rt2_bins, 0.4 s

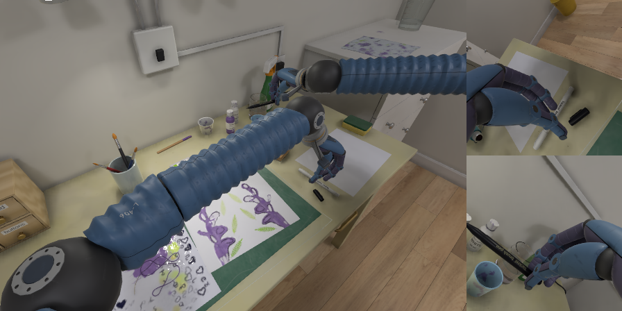R 855 -516 907, 41 -11 -90, 88 -22 43, 6, tips 15 29 144, 23 50 142, 6 51 143, -10 44 138. L 567 -409 820, 1 4 -100, 31 95 4, 25, tips 15 -22 145, 23 -61 142, 6 -61 142, -10 -62 137. Camera 364 48 1313, 59 -44 -68, -61 -79 -1

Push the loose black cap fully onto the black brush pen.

0 128 128 128 128 128 128 255 128 128 128 128 128 128 128 128 128 128 128 128 118 129 94 128 128 128 200 128 128 128 128 128 128 128 128 128 128 128 128
